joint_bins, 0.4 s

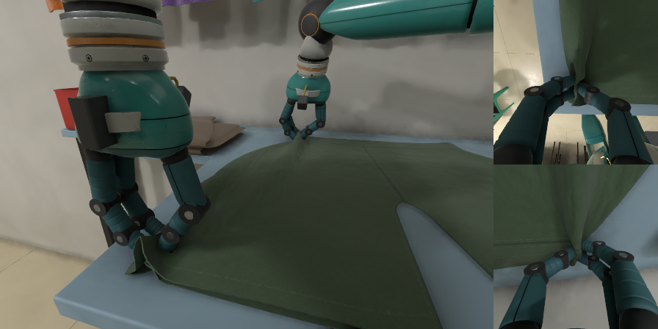R joints 95 50 -61 68 64 -77 -24, 705 -223 798, 33 -7 -94, 42 91 8, 0, tips 0 -7 145, 12 13 144, -12 8 148. L joints 105 47 -79 124 -97 84 -15, 372 44 797, 1 -1 -100, -41 -91 0, 0, tips 0 10 144, 12 -7 146, -12 -7 146. Torso joints 384. Base. Head -8 23. Camera 186 -14 944, 91 -14 -39, -15 -99 0

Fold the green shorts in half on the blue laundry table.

128 131 129 134 127 127 131 0 128 128 128 128 128 128 128 128 128 132 128 132 128 136 131 128 0 128 128 128 128 128 128 128 128 128 128 128 128 128 128 128
